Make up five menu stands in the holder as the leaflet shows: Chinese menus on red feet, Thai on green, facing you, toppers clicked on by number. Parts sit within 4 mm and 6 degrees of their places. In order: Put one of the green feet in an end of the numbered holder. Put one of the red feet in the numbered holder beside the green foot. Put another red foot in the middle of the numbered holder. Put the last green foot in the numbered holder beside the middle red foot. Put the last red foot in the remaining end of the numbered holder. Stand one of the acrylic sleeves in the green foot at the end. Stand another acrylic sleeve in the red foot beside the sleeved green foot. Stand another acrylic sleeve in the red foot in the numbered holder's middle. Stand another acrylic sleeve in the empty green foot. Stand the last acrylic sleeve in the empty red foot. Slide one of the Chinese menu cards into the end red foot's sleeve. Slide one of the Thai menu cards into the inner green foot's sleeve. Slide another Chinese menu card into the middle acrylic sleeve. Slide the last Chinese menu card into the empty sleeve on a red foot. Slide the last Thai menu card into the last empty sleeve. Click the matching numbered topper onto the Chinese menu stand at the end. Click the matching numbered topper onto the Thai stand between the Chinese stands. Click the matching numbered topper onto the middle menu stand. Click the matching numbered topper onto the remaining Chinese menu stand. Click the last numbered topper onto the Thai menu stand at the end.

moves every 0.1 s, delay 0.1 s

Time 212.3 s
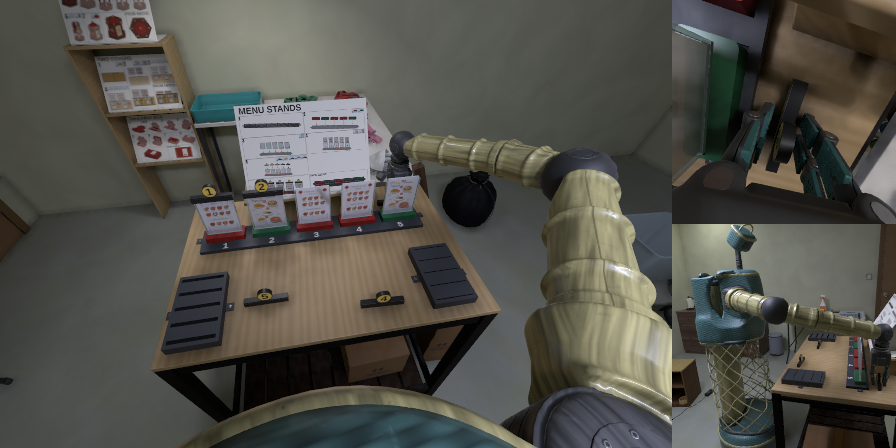C544 R556671462500600500485500599036e618580364 E481544

R499500499500500500464
hold
hold
hold
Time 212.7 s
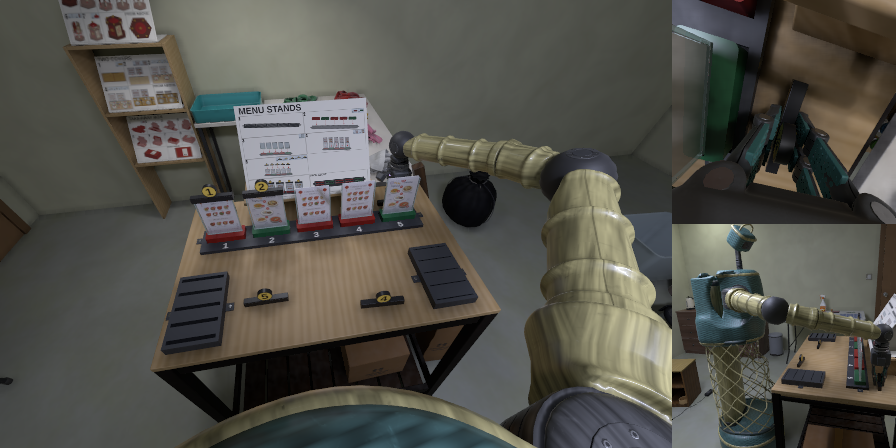C544 R556671462500600500485500599015e618580364 E481544

hold
hold
R500495500
R500488500
R500476499
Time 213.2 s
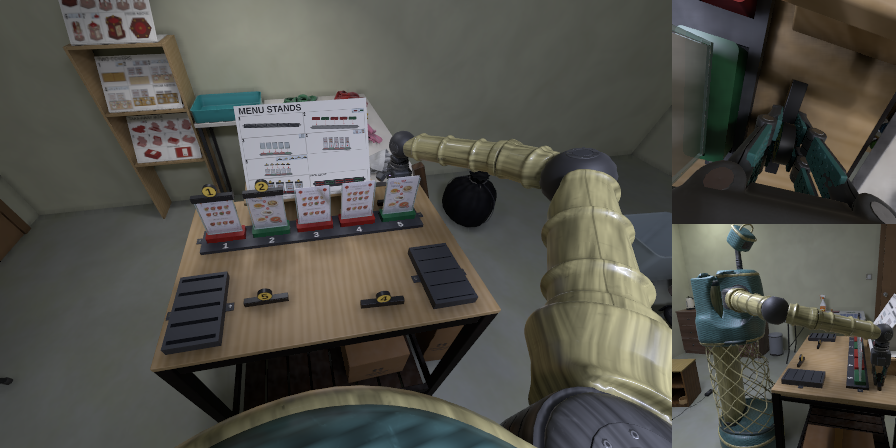C544 R556671462500600500484500599015e618580364 E481544

R499462499
R499449500
R499441499
R500437499
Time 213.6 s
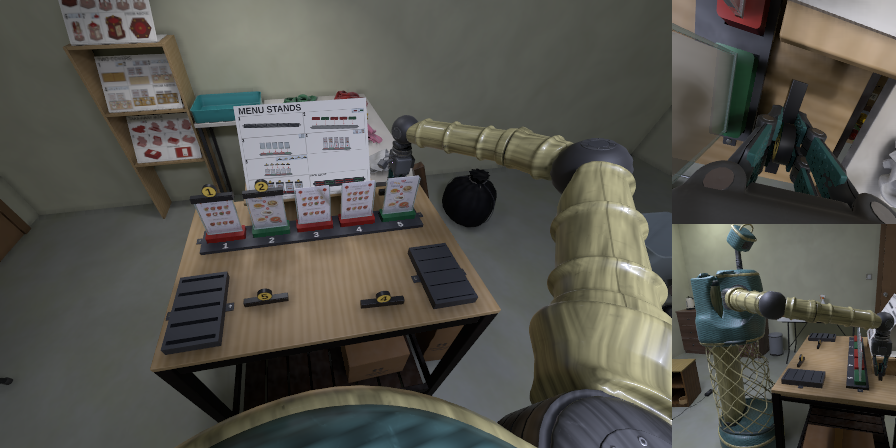C544 R556655462500600501484499599015e620574363 E481544

R500435500e502479497
R498437499e500481498
R496441499
R489448496
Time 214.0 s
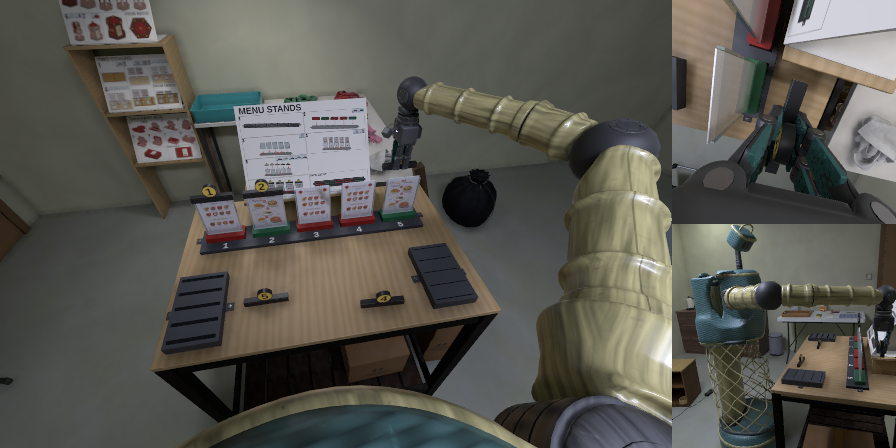C544 R556628462499600501485499599015e622564361 E481544

R479458491499500499500
R468472486497500499500
R456488482494500498500
R447499478490500497500
